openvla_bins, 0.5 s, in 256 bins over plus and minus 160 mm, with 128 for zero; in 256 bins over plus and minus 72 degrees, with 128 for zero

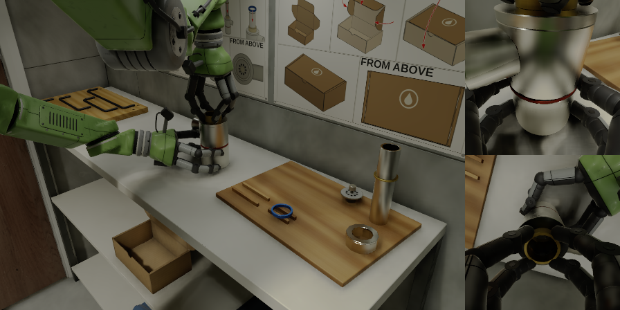R -44 -94 850, 3 89 45, -89 -18 41, 17, tips 20 -16 145, 18 17 146, -18 14 145, -18 -15 145. L -44 -6 894, 96 12 27, 19 44 -88, 56, tips 19 37 146, 18 -36 146, -18 -36 146, -18 38 146. Base. Camera 426, -3 -89 -45

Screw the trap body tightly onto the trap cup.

128 128 128 131 218 173 4 128 128 128 128 128 128 128 128 128 128 128 128 128 128 128 128 128 128 84 128 128 128 128 128 128 128 128 128 128 128 128 128 128 128
